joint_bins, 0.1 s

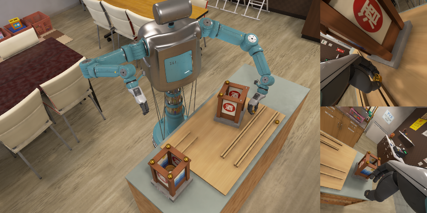R joints 111 89 -91 131 75 -74 45, 401 -360 1155, 0 1 -100, 100 0 0, 35, tips 15 22 124, 24 72 125, 7 71 125. L joints 66 53 -90 65 126 -45 -94, 514 337 860, 17 4 -98, -21 98 1, 16, tips 14 -30 124, 25 -62 126, 6 -61 125. Torso joints 382. Base. Camera 1278 -567 2101, -65 22 -73, 42 90 -10

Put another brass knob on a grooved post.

128 128 128 128 128 128 128 92 128 128 128 128 128 128 128 128 128 128 128 128 128 128 128 128 5 128 128 128 128 128 128 128 128 128 128 128 128 128
